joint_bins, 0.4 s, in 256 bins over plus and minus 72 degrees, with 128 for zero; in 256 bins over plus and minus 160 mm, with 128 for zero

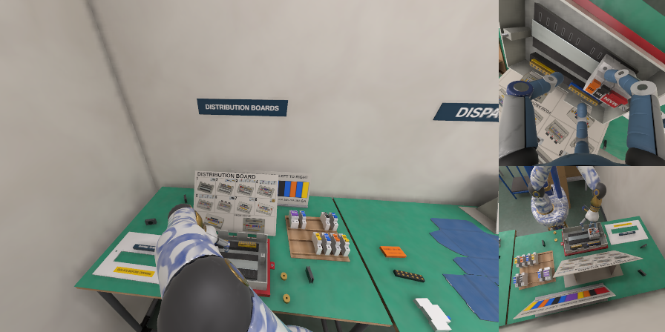R joints -85 35 -44 98 5 56 -44, 407 315 116, 23 -23 -94, 8 97 -22, 69, tips 0 -40 146, 41 23 148, -35 20 146. Torso joints 522. Base. Camera 29 159 720, 86 6 -51, 7 -100 0

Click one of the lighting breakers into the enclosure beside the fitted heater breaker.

136 119 124 136 120 131 117 116 128 128 128 124 125 127 128 128 128 128 128 128 128
